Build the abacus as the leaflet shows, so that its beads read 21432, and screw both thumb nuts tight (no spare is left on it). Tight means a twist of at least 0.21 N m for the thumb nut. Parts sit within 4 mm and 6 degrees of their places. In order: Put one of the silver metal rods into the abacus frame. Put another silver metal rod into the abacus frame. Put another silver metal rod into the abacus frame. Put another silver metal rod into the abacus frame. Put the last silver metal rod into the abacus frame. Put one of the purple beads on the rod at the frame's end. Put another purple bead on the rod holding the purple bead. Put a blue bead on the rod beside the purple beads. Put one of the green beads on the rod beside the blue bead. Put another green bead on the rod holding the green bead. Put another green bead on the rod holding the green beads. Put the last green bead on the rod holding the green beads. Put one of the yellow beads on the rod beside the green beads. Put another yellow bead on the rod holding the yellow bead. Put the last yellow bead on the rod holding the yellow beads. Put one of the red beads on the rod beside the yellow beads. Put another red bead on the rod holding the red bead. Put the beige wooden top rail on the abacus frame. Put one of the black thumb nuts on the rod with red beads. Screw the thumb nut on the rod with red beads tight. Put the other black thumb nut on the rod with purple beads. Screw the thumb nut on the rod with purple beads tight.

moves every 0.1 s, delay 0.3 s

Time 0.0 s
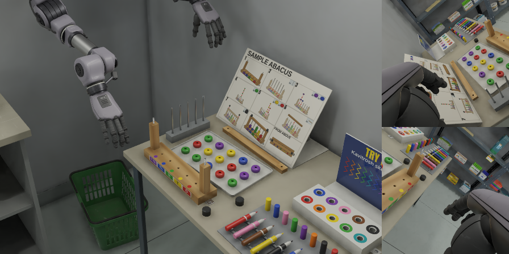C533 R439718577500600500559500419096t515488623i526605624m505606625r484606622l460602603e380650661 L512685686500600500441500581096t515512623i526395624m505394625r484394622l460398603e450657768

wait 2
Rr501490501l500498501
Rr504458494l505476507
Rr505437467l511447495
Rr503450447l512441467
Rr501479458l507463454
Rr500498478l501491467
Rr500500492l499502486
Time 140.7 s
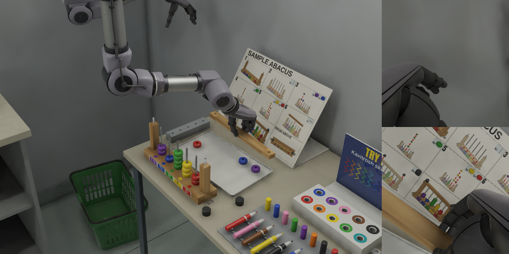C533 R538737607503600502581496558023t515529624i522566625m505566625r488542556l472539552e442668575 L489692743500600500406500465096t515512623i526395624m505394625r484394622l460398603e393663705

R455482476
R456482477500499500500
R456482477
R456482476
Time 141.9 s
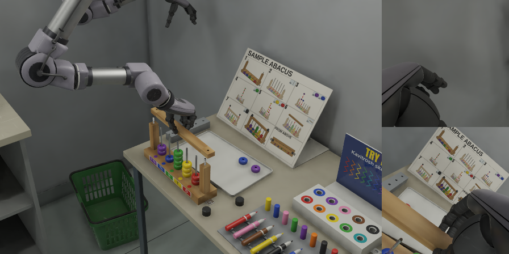C533 R490717581504600502581496559023t515529624i522566625m505566625r488542556l472540552e397643545 L489692743500600500406500465096t515512623i526395624m505394625r484394622l460398603e393663705

hold
hold
hold
R501503501500499500500
R501505501500498500500
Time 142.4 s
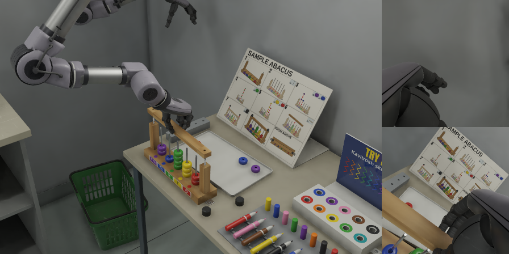C533 R488716580503600502581496559023t515529624i522566625m505566625r488542556l472540552e395640543 L489692743500600500406500465096t515512623i526395624m505394625r484394622l460398603e393663705

R501506501
R500507500
R500508500
R500508500
R500508500
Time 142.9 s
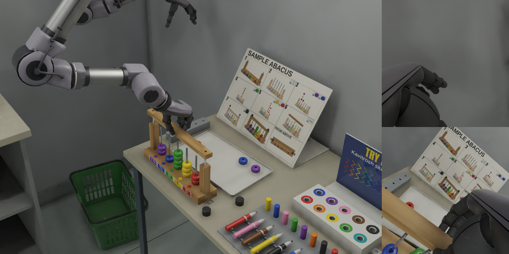C533 R489717581503600502580496560023t515529624i522566625m505566625r488542556l472540552e396641543 L489692743500600500406500465096t515512623i526395624m505394625r484394622l460398603e393663705

R499509500
R500509500
R500508500
R500507500
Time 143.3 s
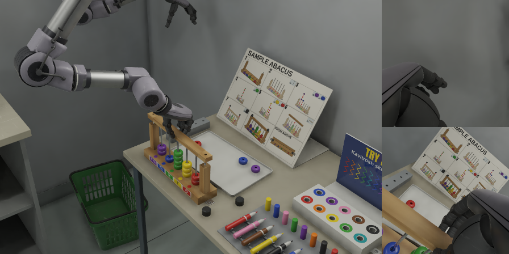C533 R488722581503600502580496560023t515529624i522566625m505566625r488542556l472540552e397643545 L489692743500600500406500465096t515512623i526395624m505394625r484394622l460398603e393663705

R500505500
R500505500
R500504500
R500502500
